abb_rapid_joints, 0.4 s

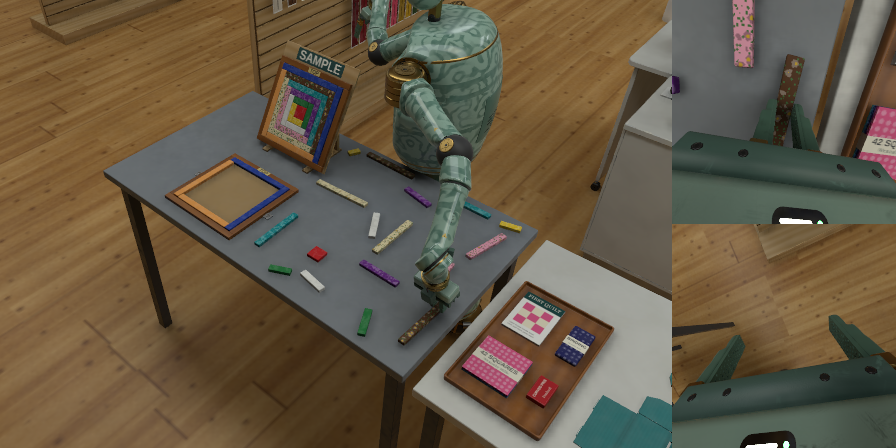R joints 60 -5 56 100 96 129 91, 492 -516 155, 33 -19 -93, -43 -90 3, 110. L joints 97 140 -131 53 137 -86 5, -222 659 31, -8 -25 -97, -95 31 0, 20. Torso joints 334. Base. Camera -450 1771 1313, 32 -67 -67, -90 -43 0
T_ROB_R: MoveAbsJ [60.2,-5.2,55.8,99.7,95.8,129.1,91.4], vmax, fine, tool0;
T_ROB_R: g_MoveTo 110.0;
T_ROB_L: MoveAbsJ [97.4,139.6,-131.3,52.6,136.7,-86.0,4.9], vmax, fine, tool0;
T_ROB_L: g_MoveTo 20.3;
Set_torso [333.7];
Set_base [0.0,0.0,0.0];

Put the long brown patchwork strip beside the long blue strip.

T_ROB_R: MoveAbsJ [60.2,-5.2,55.8,99.7,95.8,129.0,91.5], vmax, fine, tool0;
T_ROB_L: MoveAbsJ [83.8,140.1,-123.5,71.7,138.8,-83.0,16.9], vmax, fine, tool0;
T_ROB_L: g_MoveTo 11.4;
Set_base [0.0,0.2,0.0];
